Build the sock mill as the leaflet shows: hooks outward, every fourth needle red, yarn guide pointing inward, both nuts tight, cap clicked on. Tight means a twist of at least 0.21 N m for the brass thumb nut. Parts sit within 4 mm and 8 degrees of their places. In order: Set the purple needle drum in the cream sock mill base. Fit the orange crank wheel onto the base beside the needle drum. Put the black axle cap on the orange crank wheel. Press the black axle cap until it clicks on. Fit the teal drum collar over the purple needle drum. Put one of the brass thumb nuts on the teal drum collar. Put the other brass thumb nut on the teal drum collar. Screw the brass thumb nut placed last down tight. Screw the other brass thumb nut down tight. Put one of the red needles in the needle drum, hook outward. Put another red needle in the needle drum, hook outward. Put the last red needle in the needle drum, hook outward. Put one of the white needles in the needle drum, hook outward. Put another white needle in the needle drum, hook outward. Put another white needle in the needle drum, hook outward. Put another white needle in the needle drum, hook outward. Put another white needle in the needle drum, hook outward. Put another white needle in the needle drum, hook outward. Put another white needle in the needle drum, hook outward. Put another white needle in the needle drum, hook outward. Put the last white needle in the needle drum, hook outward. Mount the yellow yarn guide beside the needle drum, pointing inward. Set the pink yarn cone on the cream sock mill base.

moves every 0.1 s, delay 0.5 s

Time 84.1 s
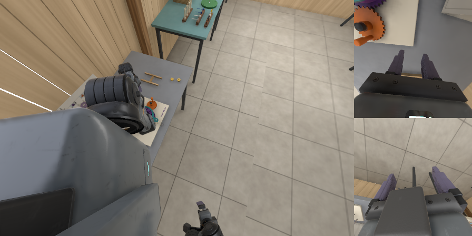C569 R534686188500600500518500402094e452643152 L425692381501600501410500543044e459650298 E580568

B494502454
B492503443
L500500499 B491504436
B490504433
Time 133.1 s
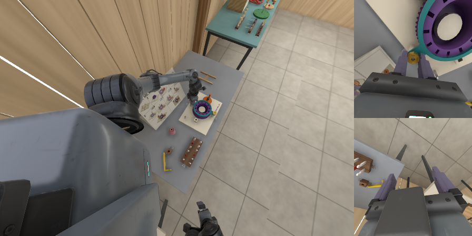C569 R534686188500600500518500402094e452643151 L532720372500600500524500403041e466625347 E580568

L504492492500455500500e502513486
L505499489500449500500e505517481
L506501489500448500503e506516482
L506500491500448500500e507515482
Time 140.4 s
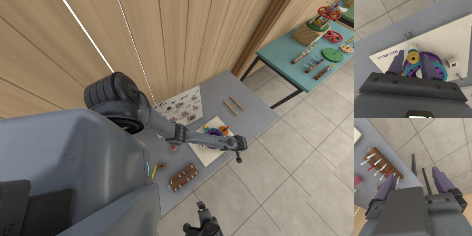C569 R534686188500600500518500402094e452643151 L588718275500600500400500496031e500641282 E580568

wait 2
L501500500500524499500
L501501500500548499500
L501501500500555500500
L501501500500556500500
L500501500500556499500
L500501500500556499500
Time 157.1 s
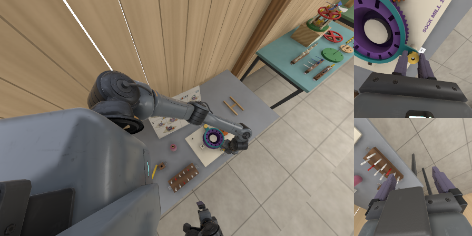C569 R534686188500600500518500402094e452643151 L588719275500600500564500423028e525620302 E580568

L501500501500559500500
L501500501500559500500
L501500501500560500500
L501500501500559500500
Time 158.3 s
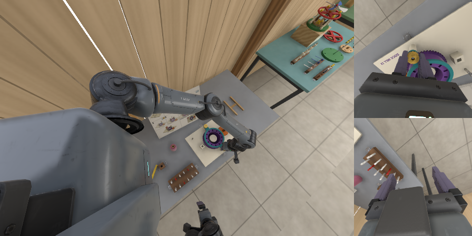C569 R534686188500600500518500402094e452643151 L588719274500600500401500516028e534608302 E580568

L500500500500453500500
L499501500500444500500
L500500500500442500500
L500500500500442500500
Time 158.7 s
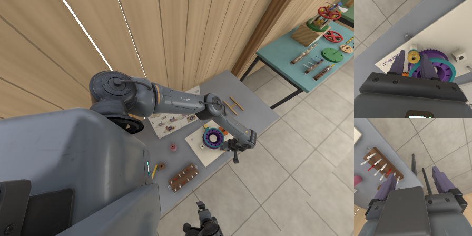C569 R534686188500600500518500402094e452643151 L588719275500600500401500516040e534608303 E580568

L500501500500442500500
L500501499500442500500
L500500500500442500500
L500500500500442500500
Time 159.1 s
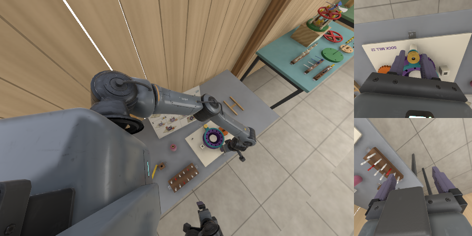C569 R534686188500600500518500402094e452643151 L588719275500600500414500448040e530613303 E580568

L500500500501442500500
L500500499500442500500
L500500499500442500500
L500500501500442500500e488514497
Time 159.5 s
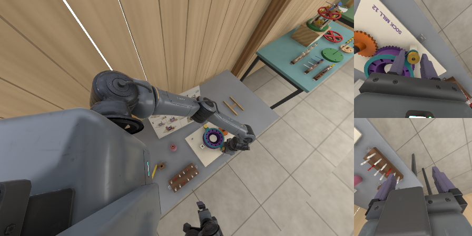C569 R534686188500600500518500402094e452643151 L588719275500600500487500401040e527617303 E580568

L501500500500442500500
L500501500500442500500
L500500500500442500500
L500500500500442500500
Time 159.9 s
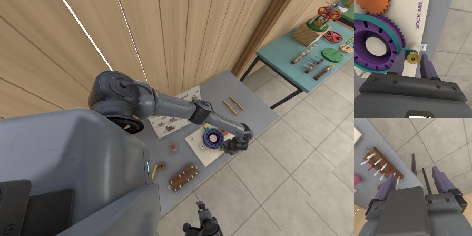C569 R534686188500600500518500402094e452643151 L588719275500600500569500428040e524622302 E580568

L500500499501442500500
L500500499501442500500
L500500500500442500500
L500501501500442499500
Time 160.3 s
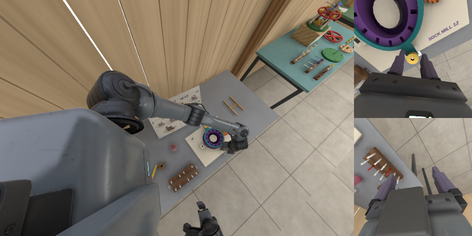C569 R534686188500600500518500402094e452643151 L588719275500600500600500510040e518628301 E580568

L500501500500442499500
L500500499500443500500
L500500500500443500500
L501500500501442500500
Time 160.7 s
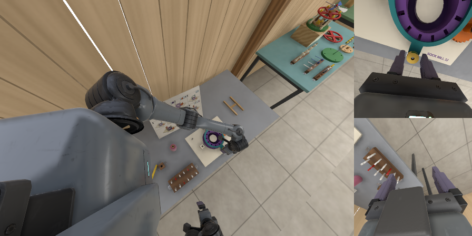C569 R534686188500600500518500402094e452643151 L588719275500600500555500584040e511634296 E580568

L500500500501442500500
L500499500500442500500
L500500500500446499460
L500501500501467500500
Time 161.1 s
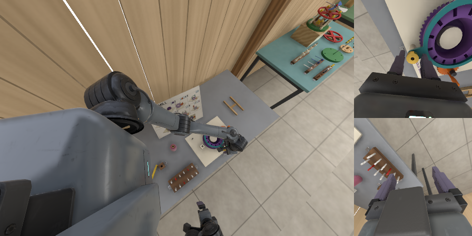C569 R534686188500600500518500402094e452643151 L588719275500600500469500595040e504639290 E580568

hold
hold
hold
hold
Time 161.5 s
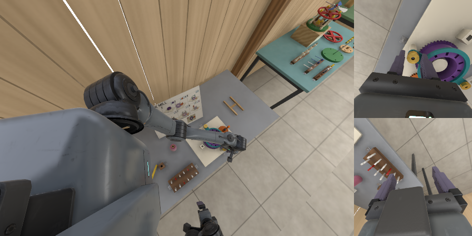C569 R534686188500600500518500402094e452643151 L588719275500600499406500535040e501641284 E580568

hold
hold
L501500500500524499500
L501500500500548499500
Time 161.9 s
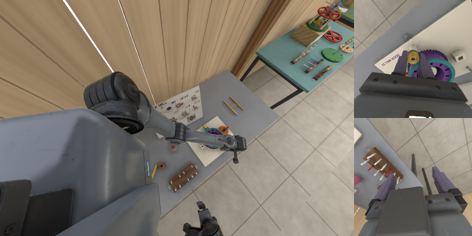C569 R534686188500600500518500402094e452643151 L588719275500600500401500517028e501641283 E580568

L501500500500555500500
L501500500500556500500
L501500501500557500500e510495516
L501500501500557500500
L501500501500557500500
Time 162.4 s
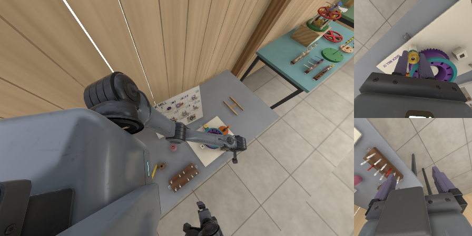C569 R534686188500600500518500402094e452643151 L588719275500600500409500541028e501641285 E580568

L501500500500557500500
L501500500500556500500
L501500500500556500500
L501500501500557500500
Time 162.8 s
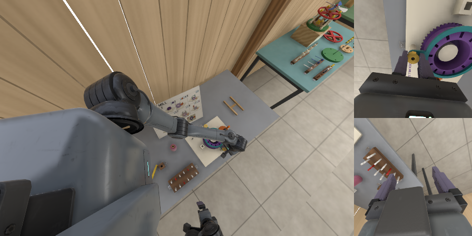C569 R534686188500600500518500402094e452643151 L588719275500600500471500596028e505639291 E580568

L501500501500557500500
L501500501500556500500
L501500501500556500500
L501500501500557500500
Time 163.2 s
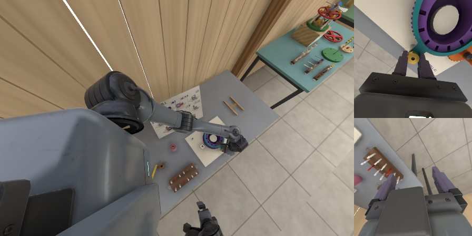C569 R534686188500600500518500402094e452643151 L588719275500600500553500584028e512633297 E580568

L501500501500557500500
L501500501500556500500
L501500501500556500500
L501500501500557500500
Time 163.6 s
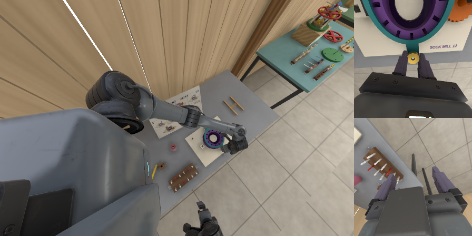C569 R534686188500600500518500402094e452643151 L588719274500600500599500515028e519627301 E580568

L501500501500557500500
L501500501500556500500
L501500501500556500500
L501500501500557500500
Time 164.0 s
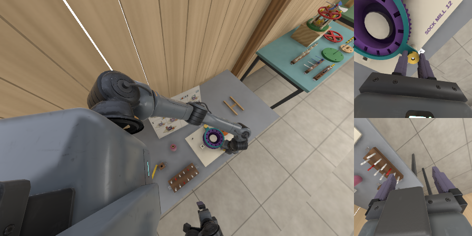C569 R534686188500600500518500402094e452643151 L588719274500600500575500434028e524622302 E580568

L501500501500557500500
L501500501500556500500
L501500501500556500500
L501500501500557500500
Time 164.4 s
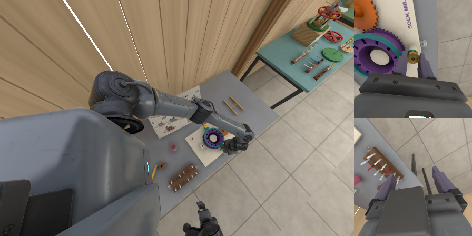C569 R534686188500600500518500402094e452643151 L588719275500600500499500400028e528617303 E580568

L501500501500557500500
L501500501500557500500
L501500501500553500500
L501500501500533500500
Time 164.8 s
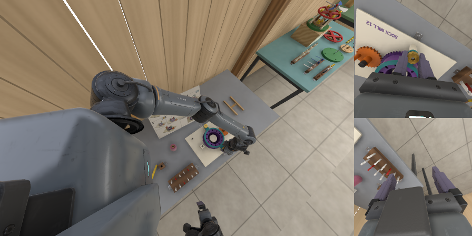C569 R534686188500600500518500402094e452643151 L588719275500600500424500435028e531612302 E580568

hold
hold
L500500499500502500500
hold
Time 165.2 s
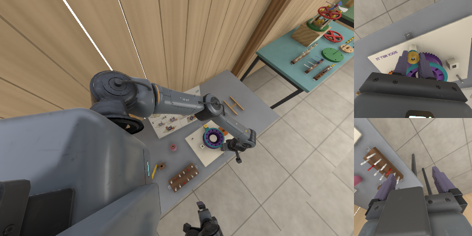C569 R534686188500600500518500402094e452643151 L588719275500600500401500515028e534608302 E580568

L500500499500502500513
hold
hold
L500500500
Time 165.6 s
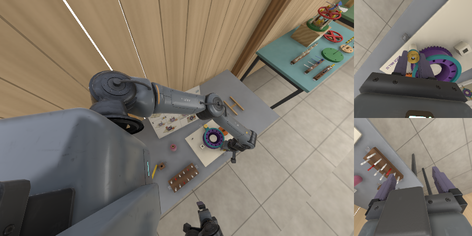C569 R534686188500600500518500402094e452643151 L588719275500600500405500533029e534607302 E580568

L499498500500500500500
L496486498500498499500
L490476495500495500500e502484526
L473482487500489500500
L454493477500482500475
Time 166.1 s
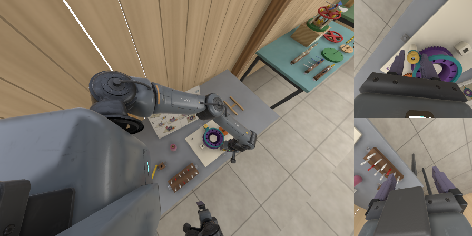C569 R534686188500600500518500402094e452643151 L588719275500600500406500534042e534607302 E580568

L444499471500478501500
L445500471500478501500
L447500471500478500500
L446500472500477500500
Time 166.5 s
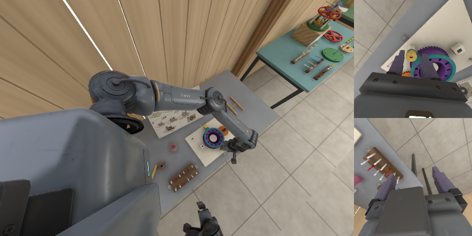C569 R534686188500600500518500402094e452643151 L584712273500600500404500528042e534603311 E580568

L445501472500477500500
L446500471500478500500
L446500471500478500500
L449502473500478500500e493515486
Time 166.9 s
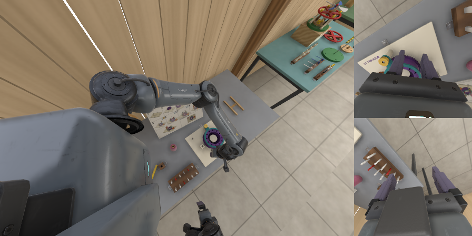C569 R534686188500600500518500402094e452643152 L561711260500600500400500496038e527610318 E580568

L461507479500483501500e496510486
L475511487500489501500e494510490
L487509494500495500500
hold
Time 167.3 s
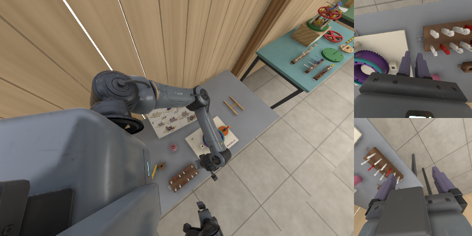C569 R534686188500600500518500402094e452643151 L537711247500600500407500463017e521620315 E580568

hold
hold
hold
hold
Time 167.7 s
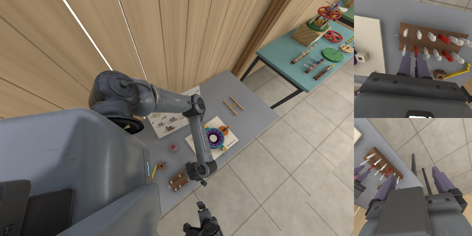C569 R534686188500600500518500402094e452643151 L521715239500600500418500443017e519624310 E580568

hold
L500512501
L499522502500499500483
L499516501
hold
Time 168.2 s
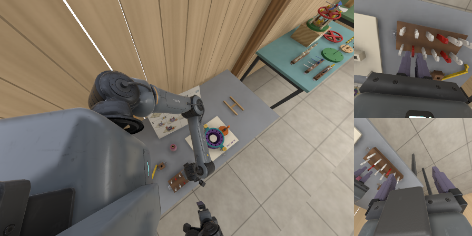C569 R534686188500600500518500402094e452643151 L521715239500600500418500443017e519624310 E580568

hold
hold
hold
hold
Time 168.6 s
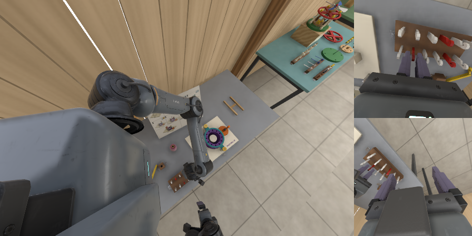C569 R534686188500600500518500402094e452643151 L521721240500600500418500442017e518626310 E580568

hold
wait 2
L499500499
hold
hold
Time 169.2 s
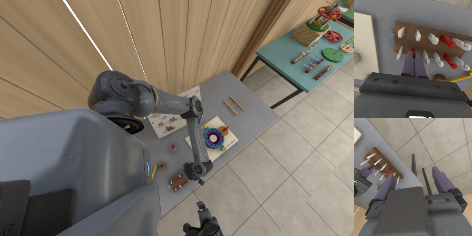C569 R534686188500600500518500402094e452643151 L521721240500600500418500442006e518626310 E580568

hold
L500483500
L500466500
L502456501e522476503
L506453505500497501500e533461502
L519460518500488501500e532451512
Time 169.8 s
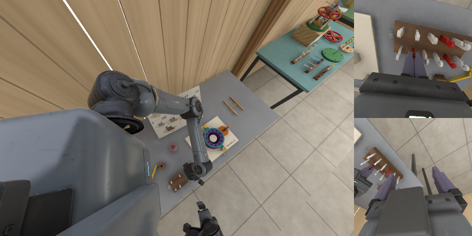C569 R534686188500600500518500402094e452643151 L521721239500600500418500442006e518626310 E580568

L531474532501478501500e525447523
L540488542500471501500e511457531
L545499545500468500500e495477536
L546504546500468500500e487490534
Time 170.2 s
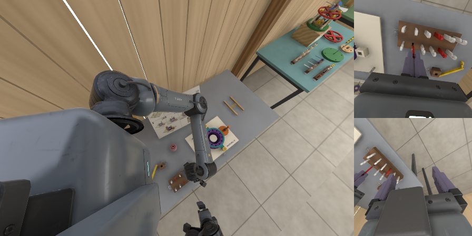C569 R534686188500600500518500402094e452643152 L522703240500600499419500441005e526615311 E580568

L546504546500468500500e486493529
L546504547500467499500e488494523
L546504547500467499500
L546504546500468500500
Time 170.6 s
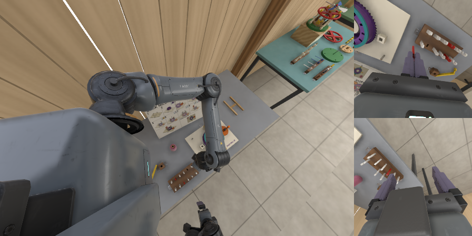C569 R534686188500600500518500402094e452643151 L538697257500600500450500414005e531598324 E580568

L546504546500468500500
L546504546500468500500
L544504544501469500500
L533509533501476499500
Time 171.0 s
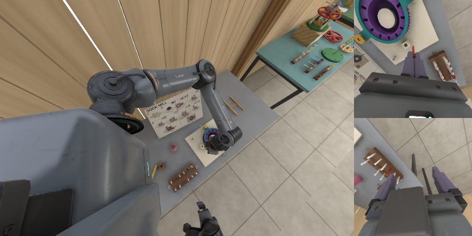C569 R534686188500600500518500402094e452643151 L559698278500600499498499400005e526595335 E580568

L521513521500485499500
L509510509500493500500
L503503503
hold
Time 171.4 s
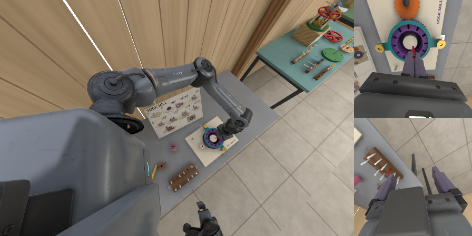C569 R534686188500600500518500402094e452643151 L579700299499600499546500411005e526596334 E580568

hold
L500506499500501499500
L500512499
L499517499
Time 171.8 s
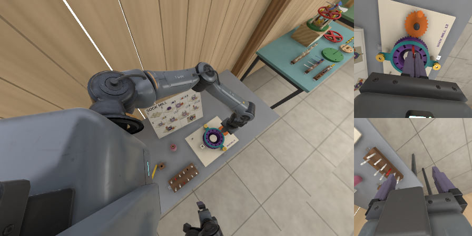C569 R534686188500600500518500402094e452643151 L585704304500600499558500419005e527598331 E580568

L500520500
L500522500
L500520500
L500512501
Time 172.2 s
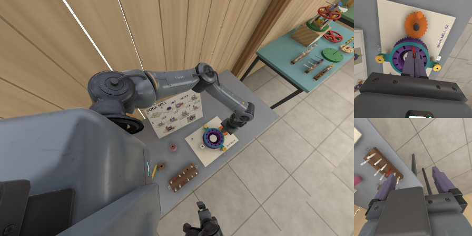C569 R534686188500600500518500402094e452643151 L585707304500600499558499418005e527599330 E580568

hold
hold
L500500500
L500500500500500500510
